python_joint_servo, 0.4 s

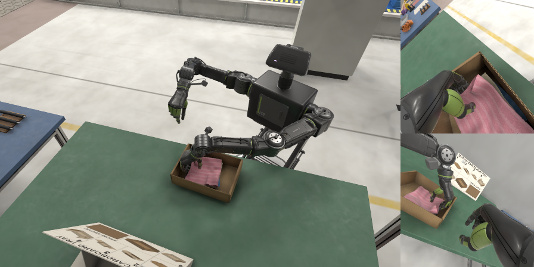R joints 100 79 -71 117 90 -65 23, 462 -294 164, 22 15 -96, 91 31 26, 14, tips 15 26 125, 15 68 125, 6 44 74, -10 41 66, -21 40 59. L joints 94 -12 -78 33 96 -80 -24, 558 -117 40, -15 21 -97, -33 91 25, 31, tips 15 -24 124, 21 -70 125, 4 -70 125, -12 -70 121, -27 -72 109. Torso joints 241. Base. Camera 1048 382 1014, -50 -47 -73, -67 74 -2
right.servo_j([1.754, 1.382, -1.247, 2.037, 1.566, -1.131, 0.406])
right.gripper.move(0.014)
right.move_thumb(0.015, 0.026, 0.125)
right.move_index(0.015, 0.068, 0.125)
right.move_middle(0.006, 0.044, 0.074)
right.move_ring(-0.010, 0.041, 0.066)
right.move_little(-0.021, 0.040, 0.059)
left.servo_j([1.648, -0.208, -1.356, 0.573, 1.667, -1.403, -0.414])
left.gripper.move(0.031)
left.move_thumb(0.015, -0.024, 0.124)
left.move_index(0.021, -0.070, 0.125)
left.move_middle(0.004, -0.070, 0.125)
left.move_ring(-0.012, -0.070, 0.121)
left.move_little(-0.027, -0.072, 0.109)
torso.move(0.241)
base.move(0.000, 0.000, 0.000)

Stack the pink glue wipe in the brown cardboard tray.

right.servo_j([1.753, 1.383, -1.248, 2.038, 1.566, -1.129, 0.406])
right.gripper.move(0.015)
right.move_thumb(0.015, 0.027, 0.124)
left.servo_j([1.682, -0.170, -1.388, 0.623, 1.749, -1.349, -0.402])
left.move_thumb(0.015, -0.023, 0.125)
